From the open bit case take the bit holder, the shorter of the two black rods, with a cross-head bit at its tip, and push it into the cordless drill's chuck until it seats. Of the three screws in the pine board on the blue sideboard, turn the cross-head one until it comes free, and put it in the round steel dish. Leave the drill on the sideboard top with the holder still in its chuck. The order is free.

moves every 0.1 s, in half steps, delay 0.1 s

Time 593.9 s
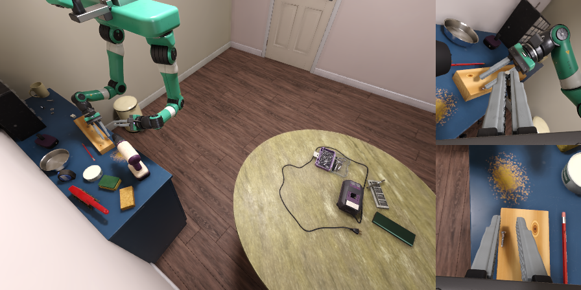C552 R334728447538582457428497430022e342691521 L361694442403519517499432573005e438696486

hold
R500500500
hold
hold
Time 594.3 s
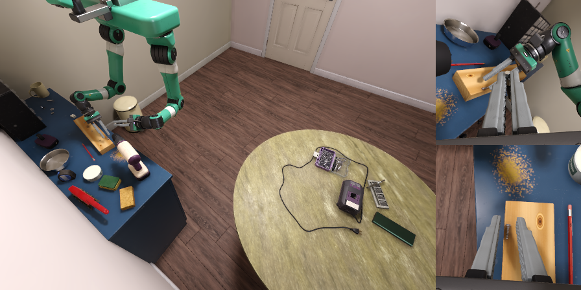C552 R333728449538584461428500430022e341691521 L361694442403519517499432573005e438696486

R500512497500498500500
R502522496
R502530496
R502528496
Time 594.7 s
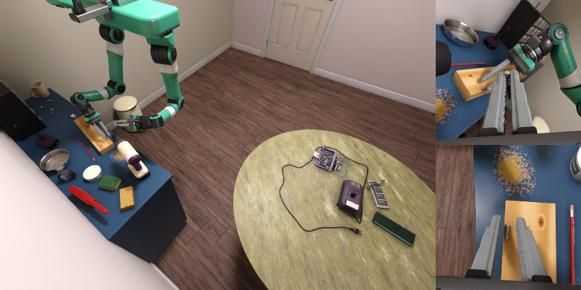C552 R333730448539584461429500430022e341691520 L361694442403519517499432573005e438696486

R502520499
R500510497
R502504499
hold
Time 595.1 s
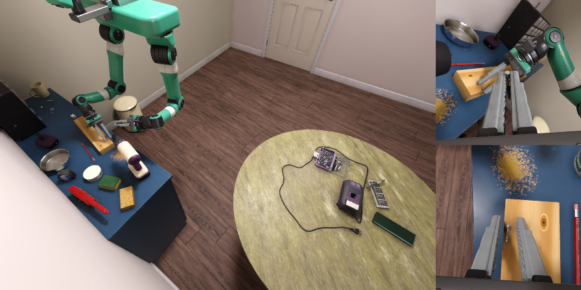C552 R333734448539584461429500430022e341691521 L361694442403519517499432573005e438696486

R500500500
hold
R498502501
R500506500
R500508500
R499510498
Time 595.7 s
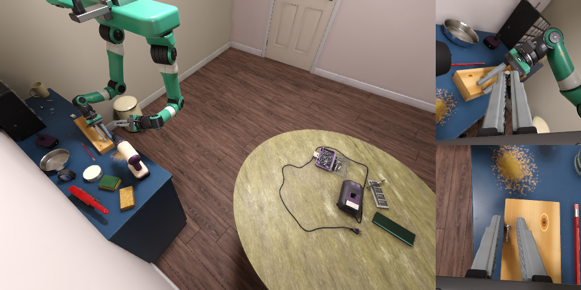C552 R333734448538584461429500430022e342691521 L361694442403519517499432573005e438696486

R497510500
R498506501
R500500500
hold
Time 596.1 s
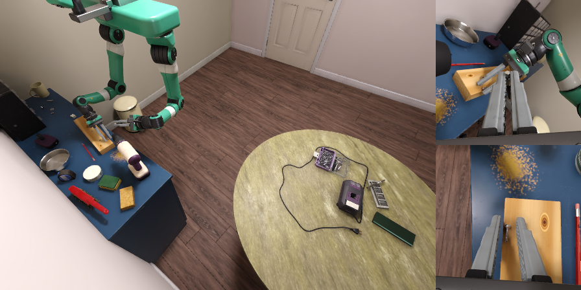C552 R333735448539584461429500430022e342691521 L361694442403519517499432573005e438696486

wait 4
R500500500500500500491
hold
R500498500
hold
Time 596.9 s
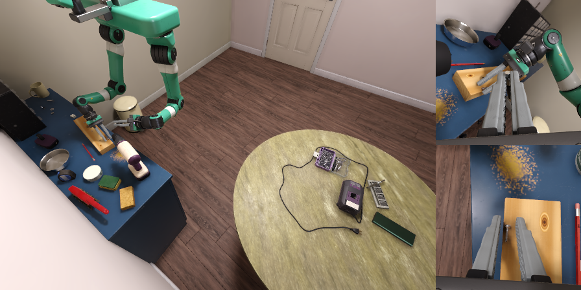C552 R333735448538584461429500430014e342691521 L361694442403519517499432573005e438696486

R500498500500500500494
hold
hold
hold
R500500500500500500497
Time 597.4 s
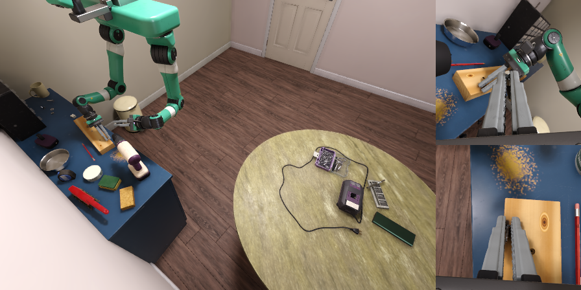C552 R333735448538584461429500430008e342691521 L361694442403519517499432573005e438696486

hold
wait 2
R496494495
R493488491
R490484487
